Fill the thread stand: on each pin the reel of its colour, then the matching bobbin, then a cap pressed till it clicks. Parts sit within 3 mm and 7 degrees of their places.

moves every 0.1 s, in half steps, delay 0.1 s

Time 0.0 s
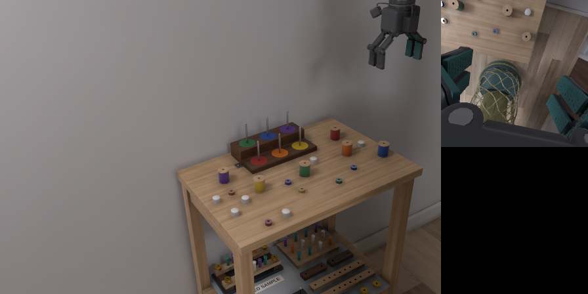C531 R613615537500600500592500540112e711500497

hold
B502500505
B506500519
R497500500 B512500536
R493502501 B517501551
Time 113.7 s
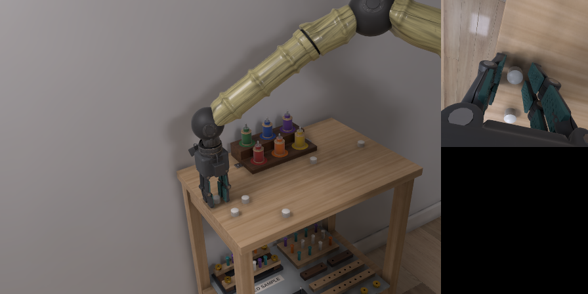C531 R485692504500600500588500547036e588574514

R500500500500500500472
hold
hold
hold
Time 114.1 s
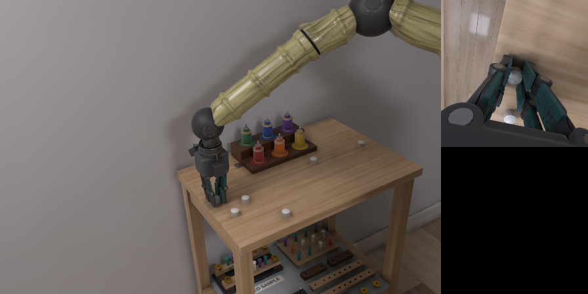C531 R485692504500600500588500547018e588574514

hold
hold
R503486503
R504472510
R514454531
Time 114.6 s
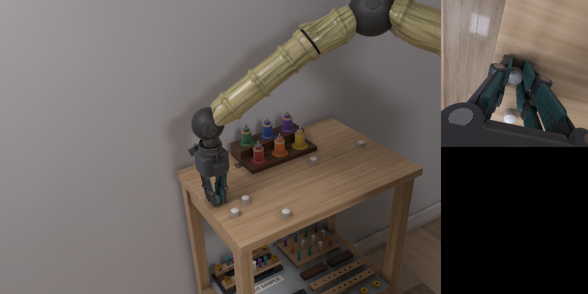C531 R485691504500600500588500547018e588573514

R525444554e537464537
R533442572e544466547
R534446582e547468547
R535448583e547470544
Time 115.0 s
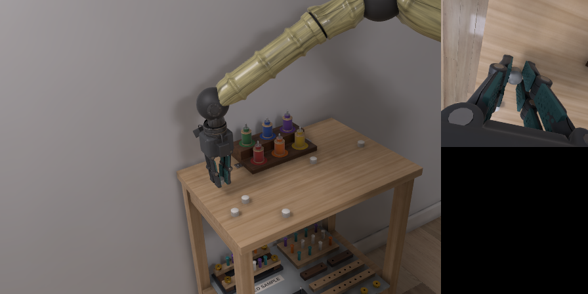C531 R490680515500600500588500547018e595566521

R535450583e547472541
R537452585e547476541
R537454585e545480540
R537454585e548480537
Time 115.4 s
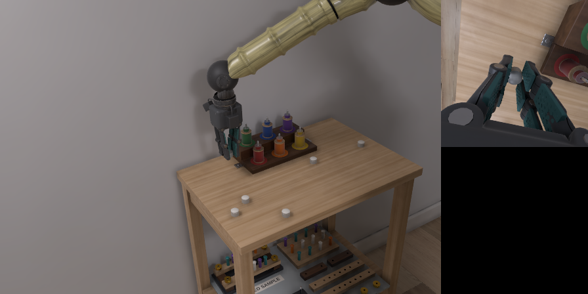C531 R497669533500600500588500547018e606559530

R537454585e545482534
R538458586e544488535
R537466585e541492533
R530482572e531498525
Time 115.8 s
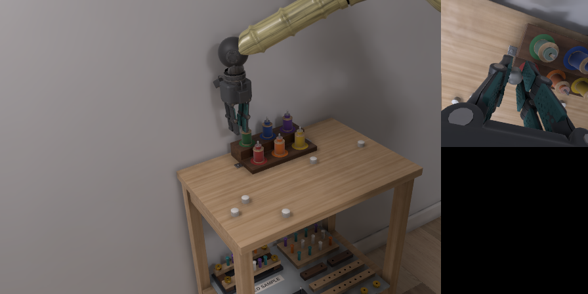C531 R505660552500600500588500547018e616556539

R523498551e520506520
R513512527
R503516508
hold
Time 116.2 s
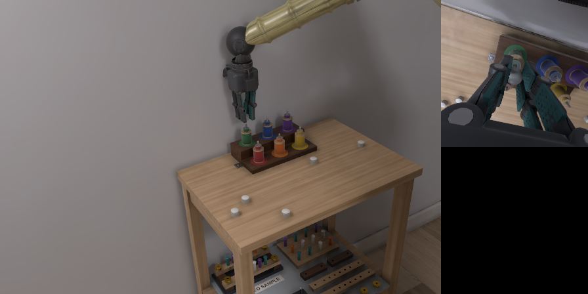C531 R511659564500600500588500547018e620557543

R499502499
hold
hold
R500504500
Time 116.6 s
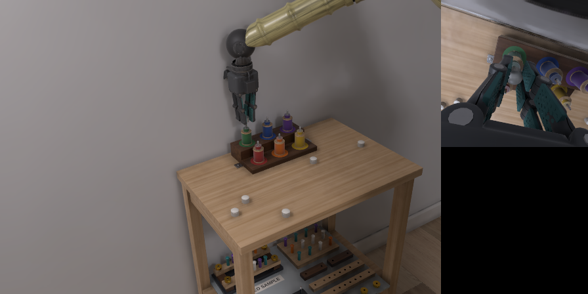C531 R511660564500600500588500547018e620557543

R500506497
R500510497
R500512500
R500518500
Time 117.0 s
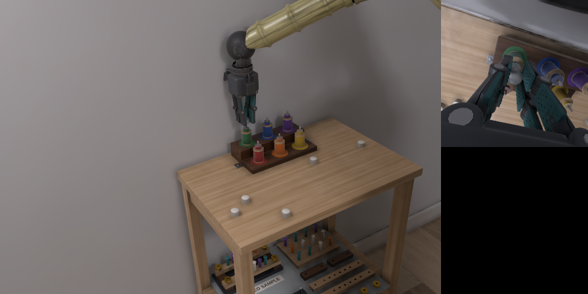C531 R511661564500600500588500547018e620558543

R500520500
R501522499
R500520497
R499526499
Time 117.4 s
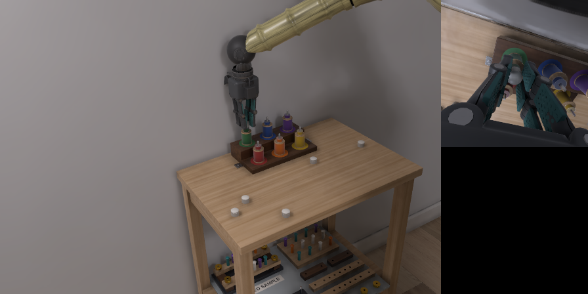C531 R511664564500600500588500547018e619559544

R499532499
R500530500
R500530500500500500500
hold
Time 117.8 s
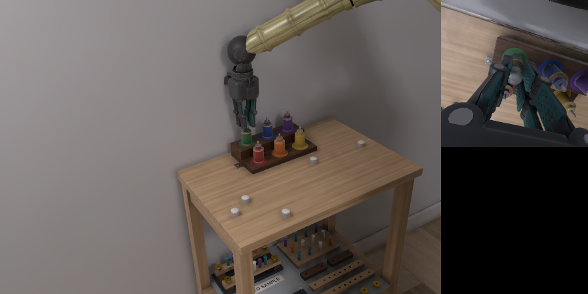C531 R511665564500600500588500547018e619559543

hold
R500518500
R500508500e503504506
R500504500
R500500500500500500518
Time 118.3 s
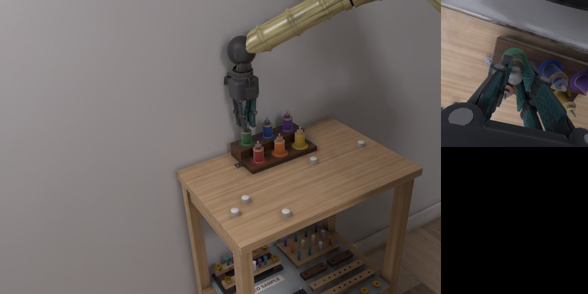C531 R511665564500600500588500547018e619559544

hold
hold
hold
hold
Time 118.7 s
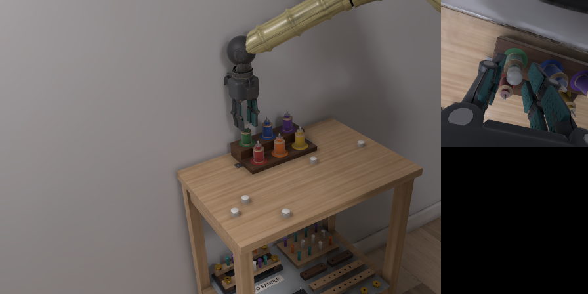C531 R511665564500600500588500547036e619559544

hold
R499484499
R500464497
R499440487
R496432470
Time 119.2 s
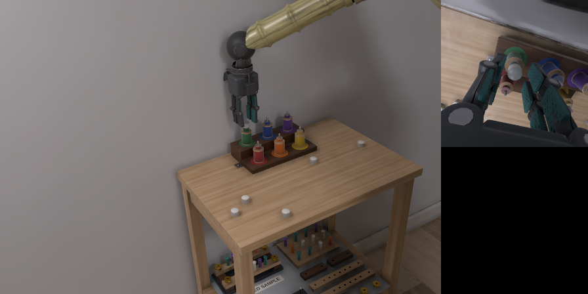C531 R510657563500600500588500547036e620555542

R490452442e501468479
R484482417
R483512404
R482528397
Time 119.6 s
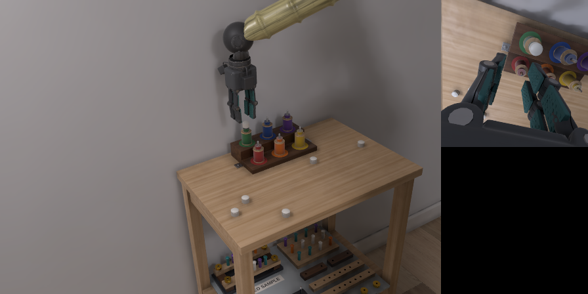C531 R508652547500600501588500547036e618549536

R483542395e466500469
R482548397
R482550400
R483548398
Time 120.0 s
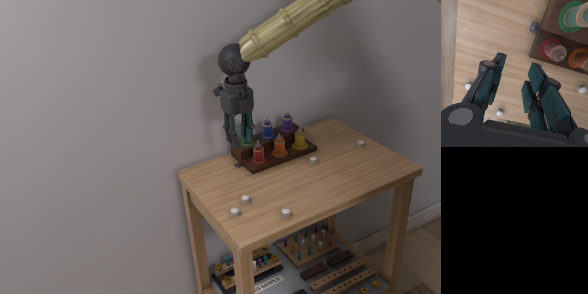C531 R504661527500600501588500547036e612548530

R483548398e460512460
R484548400e459516462
R484552402e456518456
R483554404e456520453
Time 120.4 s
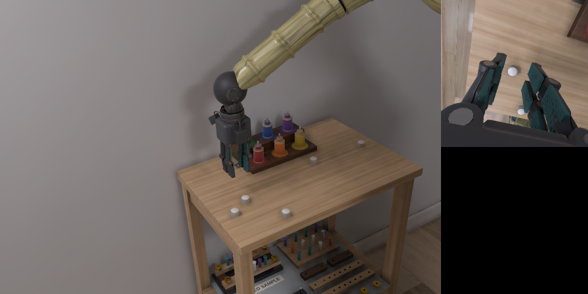C531 R501671505500600501588500547036e603551521

R486556415
R489554435
R494542463
R497528486
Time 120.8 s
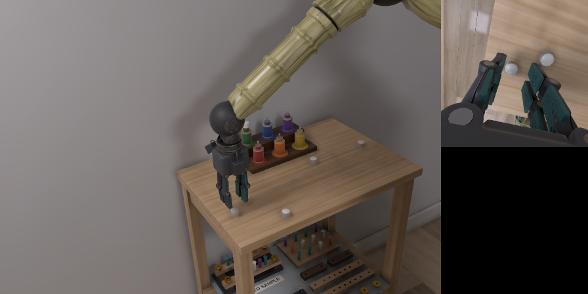C531 R498683489500600501588500547036e594555511

R499512499
hold
hold
hold
R501500499
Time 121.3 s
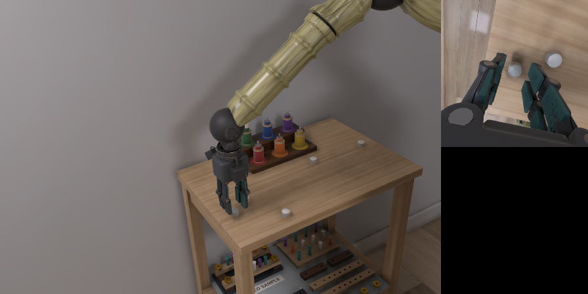C531 R498686488500600500588500547036e592558510

R500504500
R501508501
R501510501
R500512500
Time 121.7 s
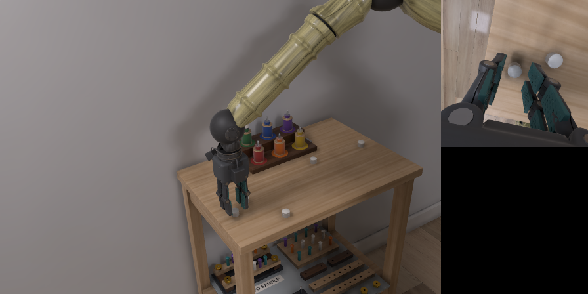C531 R498687488500600500588500547036e592558510

R500512500
R501510499
R501510499
R500512500
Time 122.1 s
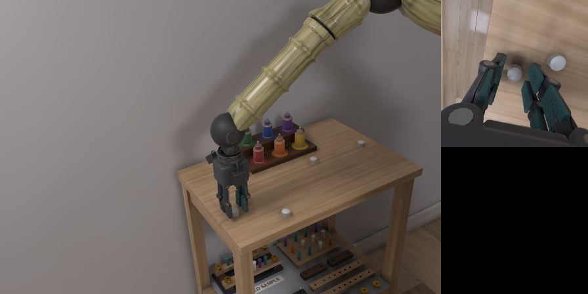C531 R498690488500600500588500547036e591559510

R500512500e499512507
R500510500e500510508
R501506501e500504503
hold
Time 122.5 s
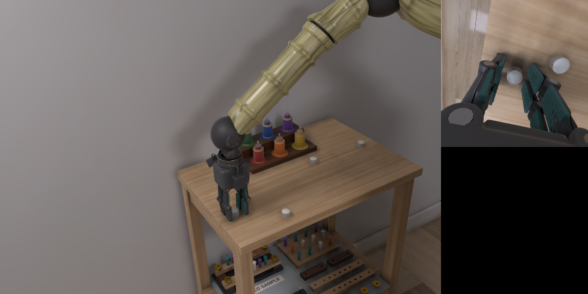C531 R498692488500600500588500547036e591561511

hold
R500498500500500500472
hold
hold
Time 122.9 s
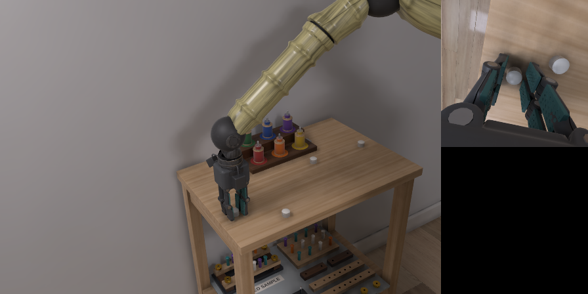C531 R498692488500600500588500547018e591561510

hold
hold
hold
R501484501
R504466510
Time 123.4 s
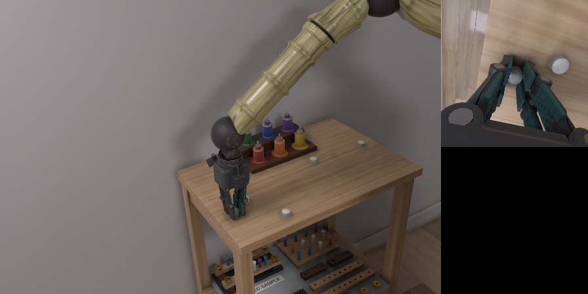C531 R498692488500600500588500547018e591561510

R513448535
R523440562
R530442583e552468555
R534450593e555476561
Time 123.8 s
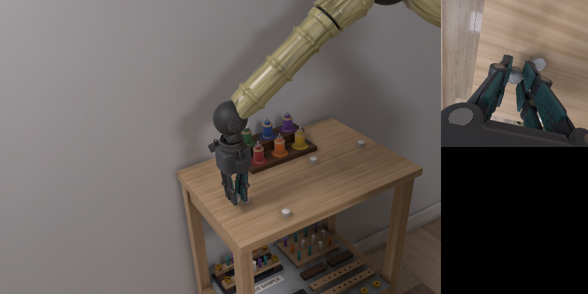C531 R500682496500600501588500547018e597554514

R534458599e554482557
R534460599e554482551
R537462599e552486550
R535464600e552488547
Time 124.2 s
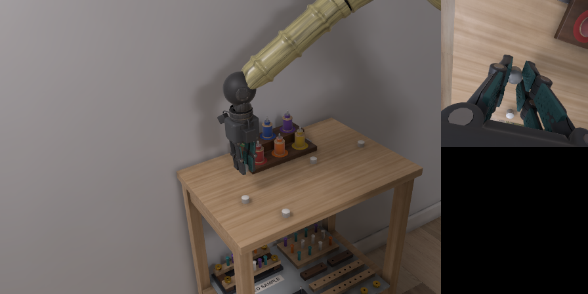C531 R509671519500600500588500547018e612549530

R537468602e549494547
R535474600e548496542
R530486586e537504537
R524500566
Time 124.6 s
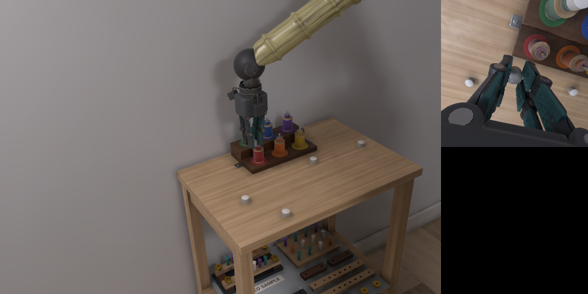C531 R516665541500600500588500547018e622548539

R513514538
R504520513
hold
R499502499
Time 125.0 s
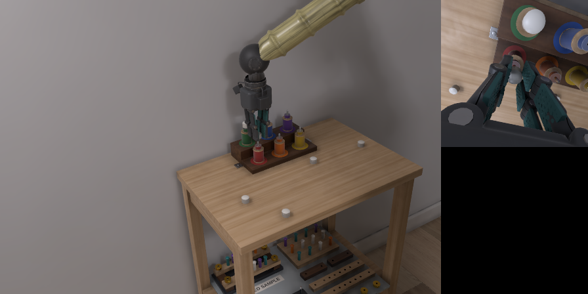C531 R519667548500600500588500547018e623550542

hold
hold
R500504497
R500506497
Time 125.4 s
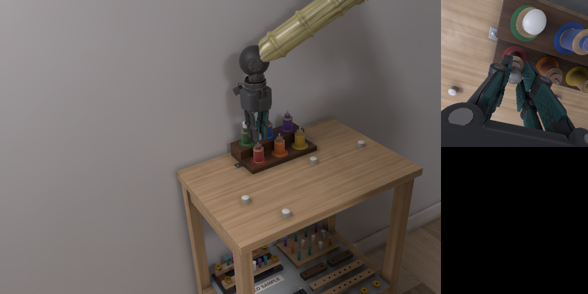C531 R519668548500600500588500547018e623550541

R500510500
R500514500
R500518500
R499520499
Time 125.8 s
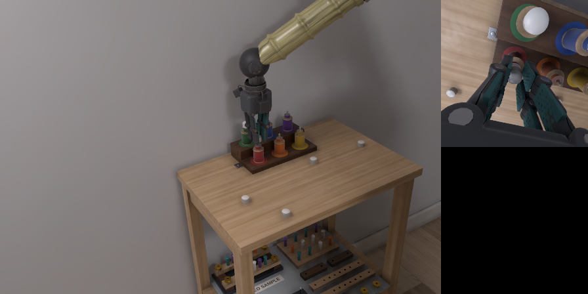C531 R519670548500600500588500547018e622551542

R499522499
R500522500
R500524500
R500530500e497518508
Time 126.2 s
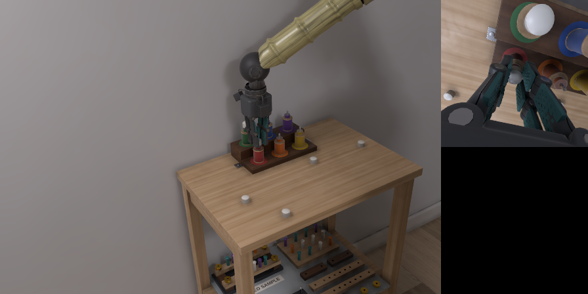C531 R519672548500600501588500547018e621553541

hold
hold
R500518500
R500508500
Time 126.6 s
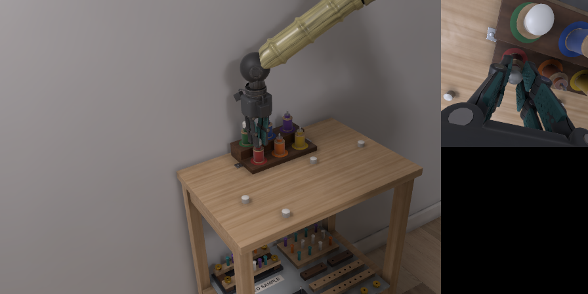C531 R519672548499600501588500547018e621553542

R500502500
R500500500500500500518
hold
hold
hold
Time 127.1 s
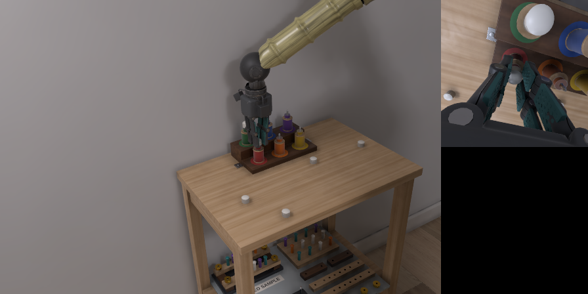C531 R519672548500600500588500547018e622553542

hold
R500498497
hold
hold
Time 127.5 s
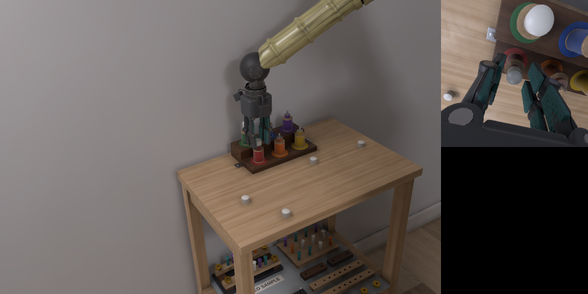C531 R519672548500600500588500547036e622553542

hold
R500486500
R499468499
R499446490
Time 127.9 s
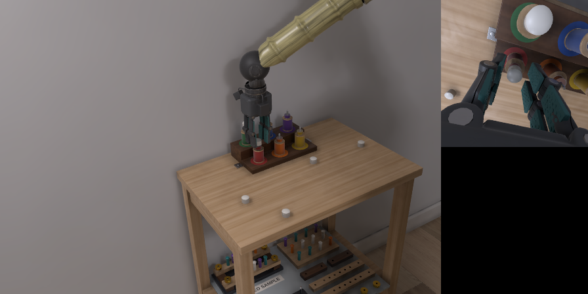C531 R519670548500600500588500547036e622552542

R494434477e513468487
R487452453e499476482
R480482432
R473514414
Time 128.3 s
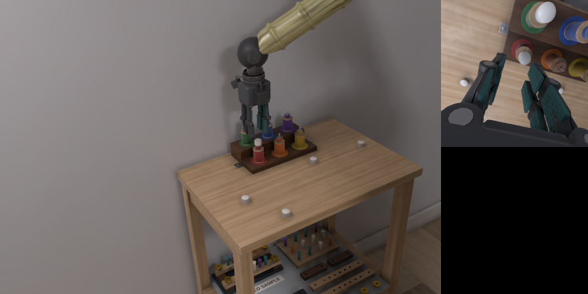C531 R517660541499600500588500547036e623546539

R472536407
R476550405e452514463
R477554409e452522466
R476558414
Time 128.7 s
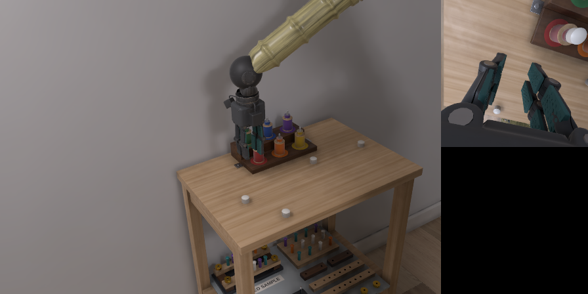C531 R511669519500600501588500547036e612547528

R475562415
R479560428
R486556446
R493542470
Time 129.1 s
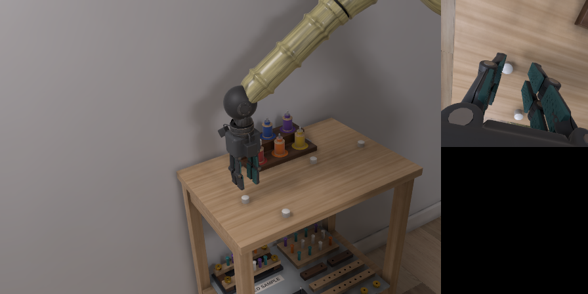C531 R506682503500600501588500547036e601553519

R497526489e489520503
R499510499e499512510
Re501504504
hold
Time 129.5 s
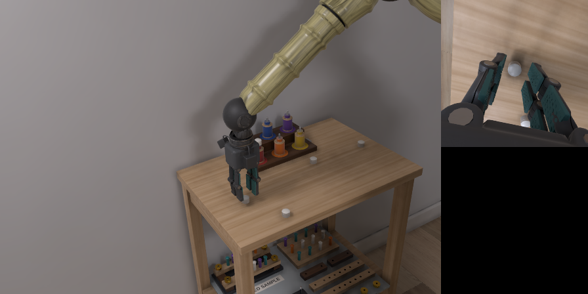C531 R506686502500600500588500547036e600555519

hold
hold
R501504501
R500510500
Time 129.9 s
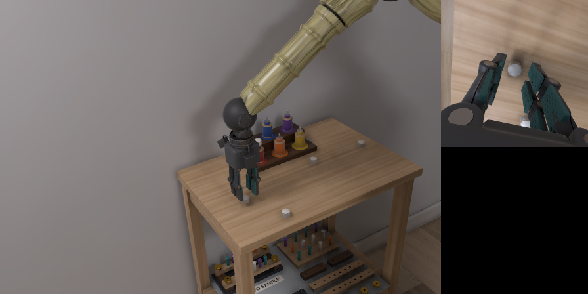C531 R506686502500600500588500547036e600555519

R500512500
R500510500
R500510500
R500510500
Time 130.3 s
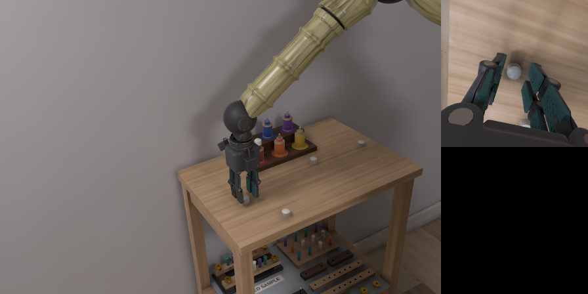C531 R506688502500600500588500547036e599556519

R500510500
R500512500
R501512499
R501510499
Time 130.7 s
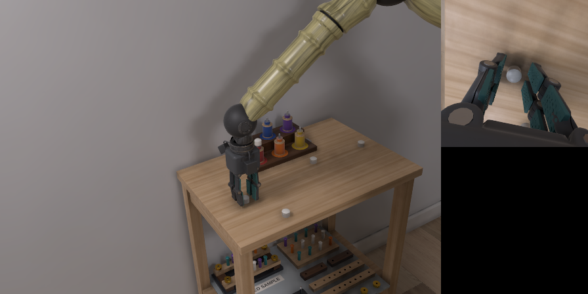C531 R506691502500600500588500547036e598558519

R500506500
hold
hold
R501500499500500500472
hold
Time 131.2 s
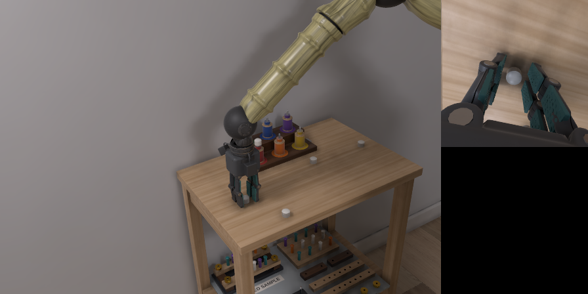C531 R506692502500600500588500547036e598558519

hold
hold
hold
hold
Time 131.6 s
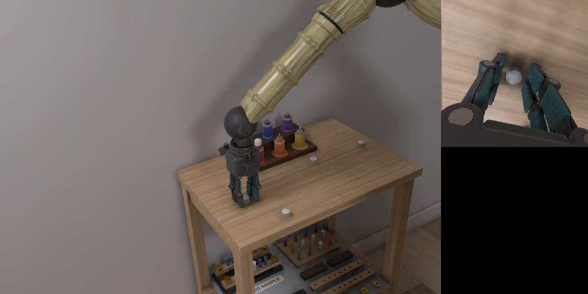C531 R506692502500600500588500547035e598558519

hold
hold
hold
hold
R500486500
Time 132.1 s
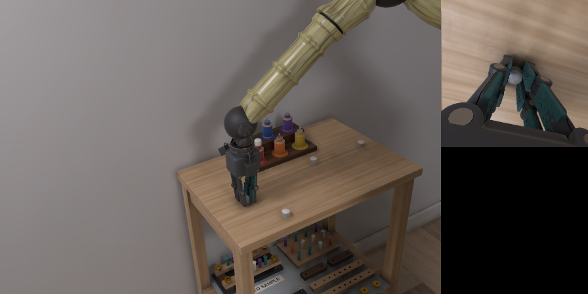C531 R506692502500600500588500547018e598558519

R501468504
R506444520
R513430538e538466527
R520428559
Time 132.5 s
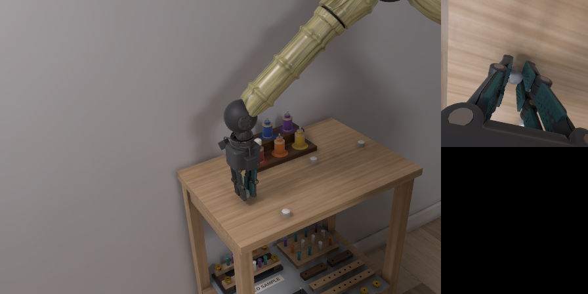C531 R506686504500600501588500547018e600554520

R525438576499500499500
R527448586
R528458591e551488545
R530464592e549494547
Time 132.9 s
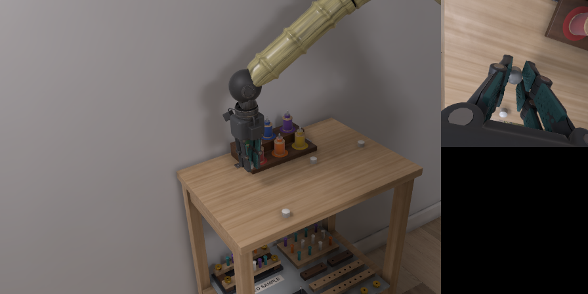C531 R511672519500600500588500547018e611548528

R530466595e548494542
R530466595e547494538
R528466593e545498537
R531468593e544500535
